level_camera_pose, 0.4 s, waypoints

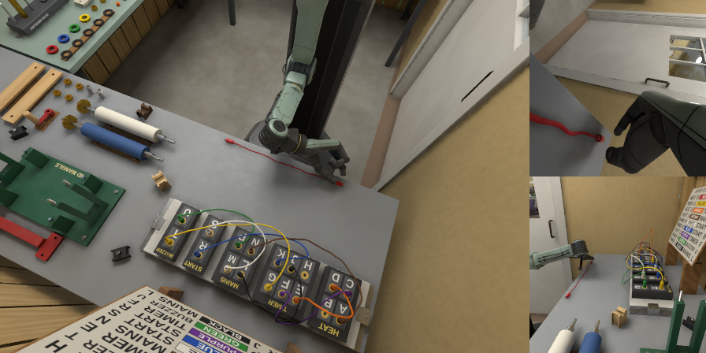R 257 808 366, 55 49 -68, 78 0 63, 12, tips 20 34 148, 20 78 150, 8 52 89, -14 49 80. Base. Camera 852, 2 91 41, 100 -2 0
R564702342555549432578500563012t500500500i500500500m500500500r500500500 B500500500

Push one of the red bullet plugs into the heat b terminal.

R565706340554550432578499562012
